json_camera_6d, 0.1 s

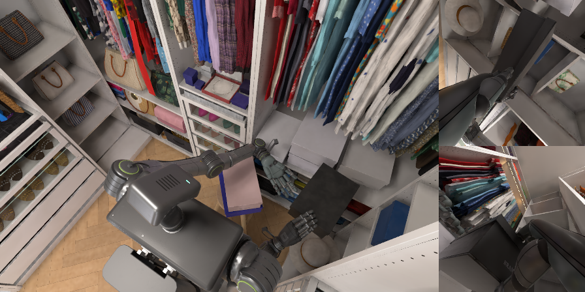R 415 344 1216, 89 -38 26, -2 -59 -81, 108, tips 17 -11 147, 25 120 150, 5 109 151, -15 110 145, -33 113 127. L 319 147 1235, 18 27 -94, -51 -80 -33, 36, tips 66 -123 88, 32 -171 115, 5 -183 121, -21 -172 116, -47 -144 105. Camera 2107, -5 -51 -86
{"right": {"position": [0.415, 0.344, 1.216], "rotation": [-0.460, -0.710, 0.533, -0.021, -0.592, -0.806], "gripper": 0.108, "thumb": [0.017, -0.011, 0.147], "index": [0.025, 0.120, 0.150], "middle": [0.005, 0.109, 0.151], "ring": [-0.015, 0.110, 0.145], "little": [-0.033, 0.113, 0.127]}, "left": {"position": [0.319, 0.147, 1.235], "rotation": [0.843, -0.538, 0.007, -0.506, -0.798, -0.328], "gripper": 0.036, "thumb": [0.066, -0.123, 0.088], "index": [0.032, -0.171, 0.115], "middle": [0.005, -0.183, 0.121], "ring": [-0.021, -0.172, 0.116], "little": [-0.047, -0.144, 0.105]}}

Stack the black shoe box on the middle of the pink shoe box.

{"right": {"position": [0.412, 0.336, 1.220], "rotation": [-0.489, -0.697, 0.525, -0.031, -0.588, -0.809], "gripper": 0.091, "thumb": [0.020, 0.023, 0.150], "index": [0.024, 0.105, 0.153], "middle": [0.005, 0.099, 0.150], "ring": [-0.015, 0.112, 0.145], "little": [-0.033, 0.114, 0.127]}, "left": {"position": [0.325, 0.151, 1.233], "rotation": [0.842, -0.539, 0.006, -0.507, -0.796, -0.330], "gripper": 0.036, "thumb": [0.066, -0.123, 0.088], "index": [0.032, -0.171, 0.115], "middle": [0.006, -0.183, 0.121], "ring": [-0.021, -0.172, 0.116], "little": [-0.047, -0.146, 0.102]}}
